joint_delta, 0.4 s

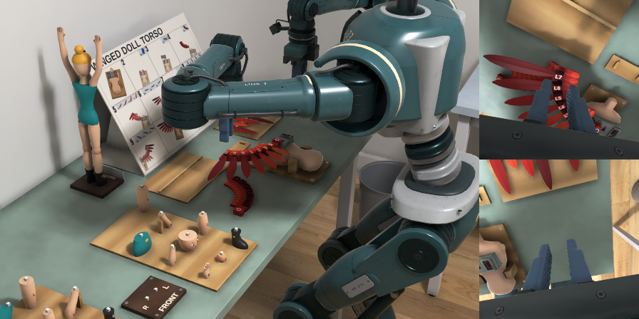R joints 81 55 -79 132 88 -96 76, 334 -187 140, 0 0 -100, 0 -100 0, 22. L joints 92 43 -94 122 -90 87 -89, 371 135 133, 1 0 -100, 21 -98 0, 22. Torso joints 311. Base. Camera -338 1396 909, 41 -76 -50, -88 -47 1

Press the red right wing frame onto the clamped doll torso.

R500500500502500500502500 L500501500501500500500500 B498501500
